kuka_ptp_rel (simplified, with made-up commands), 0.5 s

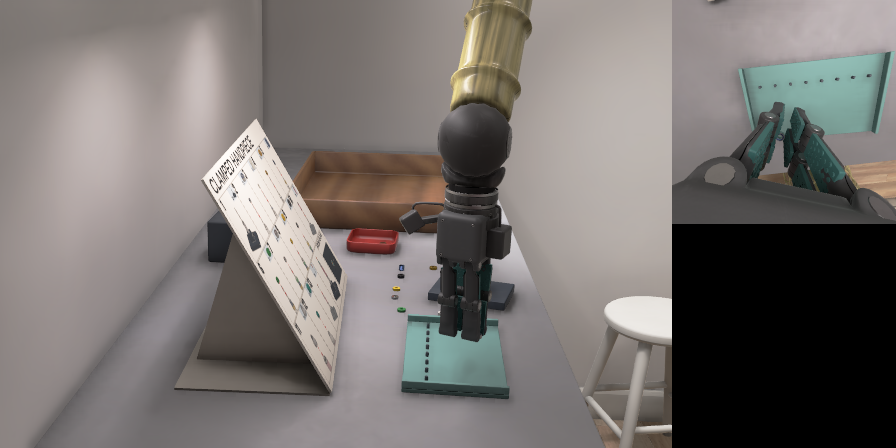R joints 126 13 33 107 -56 -42 100, 702 -53 74, 0 0 -100, -66 -75 0, 12. Torso joints 645. Camera 1080 919 497, -21 -94 -28, -98 21 2

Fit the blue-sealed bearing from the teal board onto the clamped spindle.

PTP_REL {A1 8.04, A2 8.09, A3 0.77, A4 4.56, A5 1.66, A6 -6.88, A7 -7.13}
GRIP(8.7)
